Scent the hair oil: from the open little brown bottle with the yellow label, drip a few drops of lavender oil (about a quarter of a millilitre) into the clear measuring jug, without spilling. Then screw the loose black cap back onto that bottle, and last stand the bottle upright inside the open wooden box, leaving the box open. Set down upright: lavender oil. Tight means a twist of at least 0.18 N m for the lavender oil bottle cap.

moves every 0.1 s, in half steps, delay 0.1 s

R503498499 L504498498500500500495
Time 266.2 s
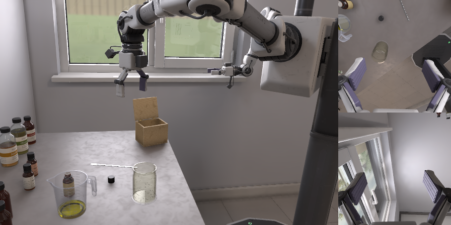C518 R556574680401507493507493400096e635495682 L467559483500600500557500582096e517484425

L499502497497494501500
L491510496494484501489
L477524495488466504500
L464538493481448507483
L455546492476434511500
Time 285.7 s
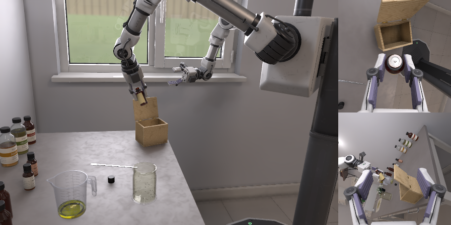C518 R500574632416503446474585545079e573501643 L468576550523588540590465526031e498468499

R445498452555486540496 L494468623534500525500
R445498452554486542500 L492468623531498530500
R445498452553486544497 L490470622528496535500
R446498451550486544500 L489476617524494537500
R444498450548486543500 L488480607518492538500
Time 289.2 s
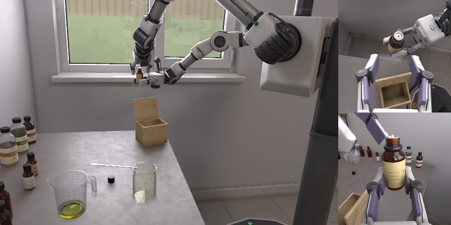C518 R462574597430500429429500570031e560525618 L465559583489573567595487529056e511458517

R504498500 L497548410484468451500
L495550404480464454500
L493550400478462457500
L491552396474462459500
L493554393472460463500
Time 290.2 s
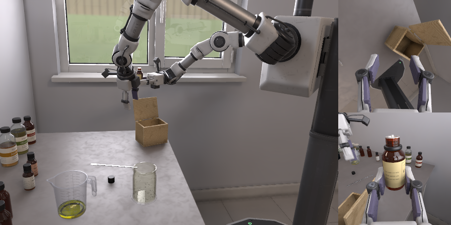C518 R461575597430500429429500570031e560525618 L460583535509591540536459584056e496472484

L486550389467454488500
L485548388467452493500
L485548388467452495500
L484546385469450499500
L484544385470452502500
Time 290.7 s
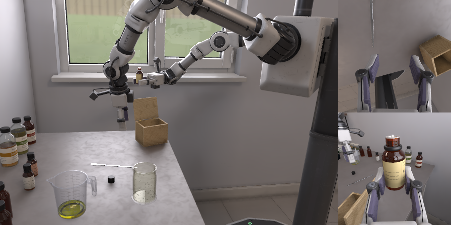C518 R461575597430500429429500570031e560525618 L455597505507598519492482598056e493482467

L486546389472454503500
L488552394475458505500
L489558410481468507500
L494564429487480506500
L497562450491490503500
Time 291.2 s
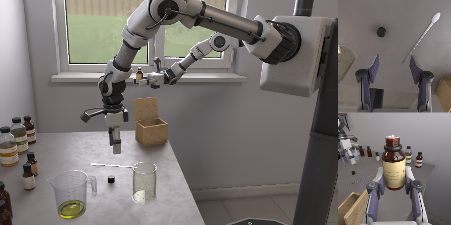C518 R461575597430500429429500570031e560525618 L452608483501600503462497593056e493490458

L499548468
L501528484
L503510492
hold
hold
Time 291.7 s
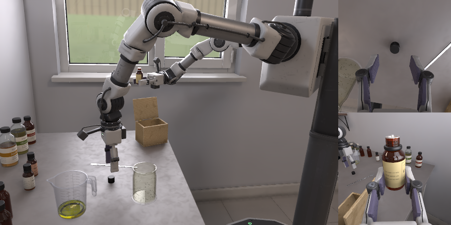C518 R461575597430500429429500570031e560525618 L451619475500600499458501591056e491498460

hold
L503506499500498500496
L501516498502498501488
L501532498
L500542500
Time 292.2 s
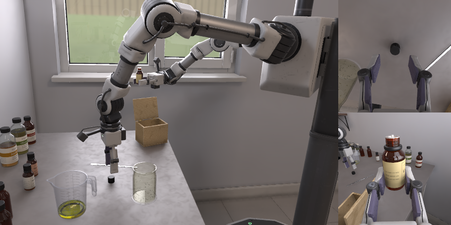C518 R461575597430500429429500570031e560525618 L451621475500600500458500591045e490499461

L503546499
L502538501
L503524499
L503512499
hold
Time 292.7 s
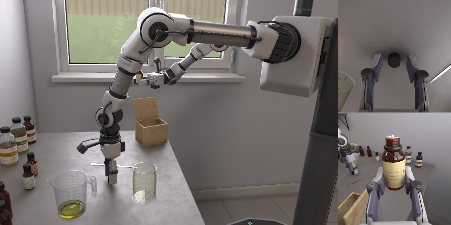C518 R461575597430500429429500570031e560525618 L450631475500600500458500591044e487507468

hold
hold
L504496500500500500460
L504496500500500500460
L504496500500500500460
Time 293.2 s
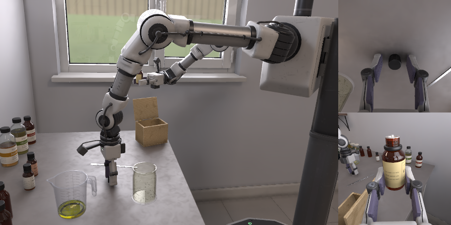C518 R461575597430500429429500570031e560525618 L450632475500600500458500591044e487507468

L504496500500498500471
hold
L504496500500500500500
hold
hold
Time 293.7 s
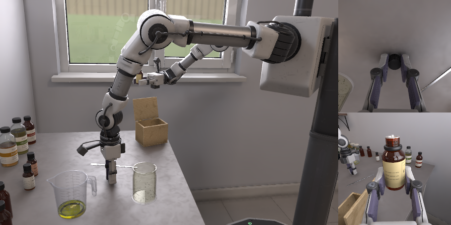C518 R461575597430500429429500570031e560525618 L450632475500600500457500590022e487507468

L506480499
L504464500
L505438510500494500500
L509424527500488500500
L510416551500480500500
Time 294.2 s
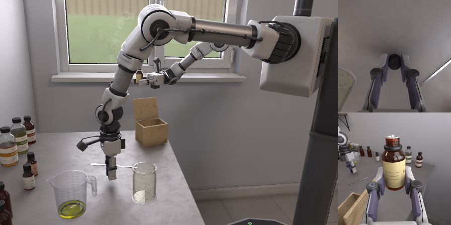C518 R461575597430500429429500570031e560525618 L450626476500600501456499590022e488503465

L513420573498472499500
L514422588498466499500
L516426596500462500500
L516428596501460498500
L516428596501460498500
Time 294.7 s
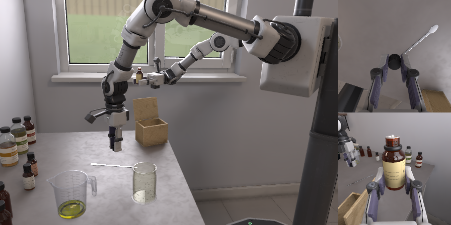C518 R461575597430500429429500570031e560525618 L452608493499600499436500577022e491487471

L516428596501462498500
L514426600503462499500
L514428600503460499500
L515428598503460499500
L513430597503460499500
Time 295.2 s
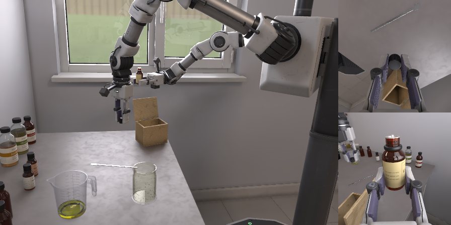C518 R461575597430500429429500570031e560525618 L454590517500600499415500552022e495473490

L515428598503460499500
L513428597503462499500
L513428597501462498500
L512430599501462498500
L513430601503460499500
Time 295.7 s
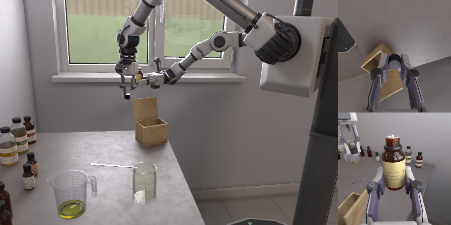C518 R461575597430500429429500570031e560525618 L457572542500600499402500518022e506461514

L513428601503460499500
L514428600503460499500
L514428600503462499500
L514430600503462499500
L511438600503462499500
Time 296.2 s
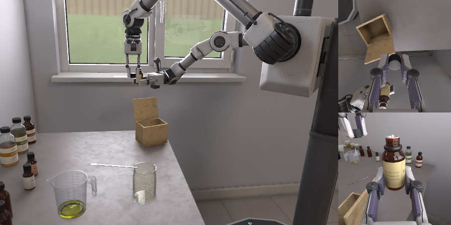C518 R461575597430500429429500570031e560525618 L459556564500600499401500488022e515458527

L513450597501462498500
L513474590503464499500
L512496584502466501500
L510512576502468501500
L510518569503472499500
